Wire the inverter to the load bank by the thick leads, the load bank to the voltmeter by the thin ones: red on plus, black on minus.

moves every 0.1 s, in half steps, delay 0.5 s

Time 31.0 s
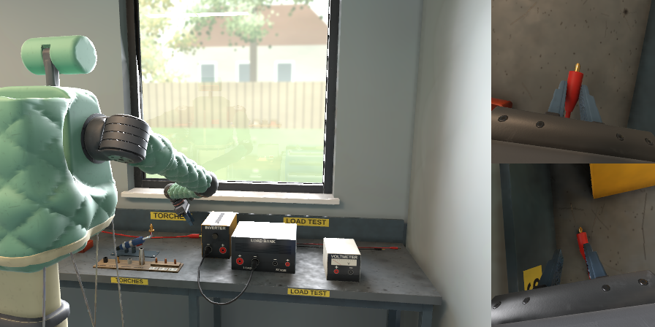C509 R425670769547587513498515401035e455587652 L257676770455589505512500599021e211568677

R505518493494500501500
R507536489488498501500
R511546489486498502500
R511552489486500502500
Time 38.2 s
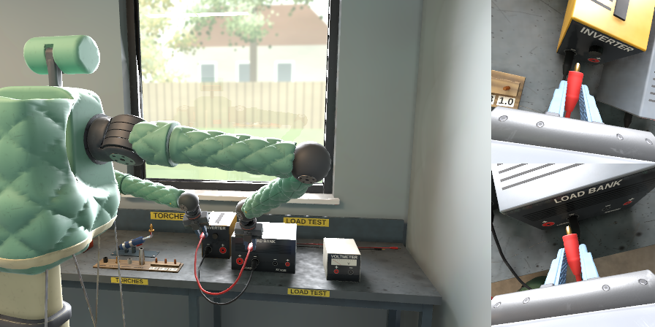C509 R505657638507589545599500484021e540542513 L453657675523587542597480487021e323587695

hold
hold
R498496498
R496494499 L496498500
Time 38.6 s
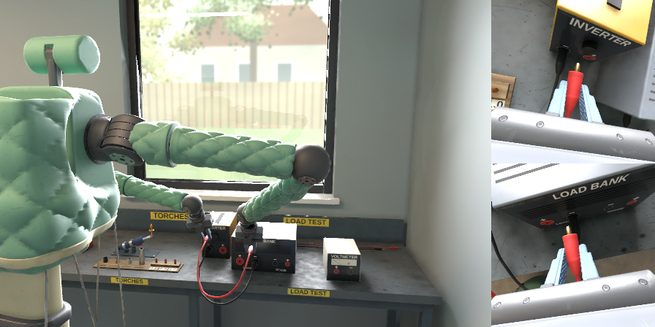C509 R505658638507589545599500485021e541542514 L455658675525587542597479486021e324588694

R494494499 L494498501
R494494501
L496496499
R498496498
hold
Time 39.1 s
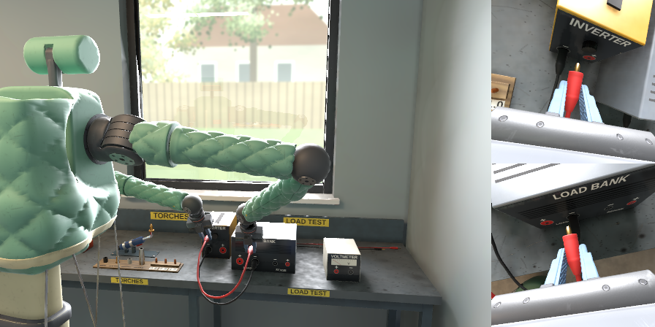C509 R505658639507589545599500485021e541542514 L455658675524587542597480486021e324588694

R496500499
R492506501
R485516506
R479526513e503524542
R474536515e504526550
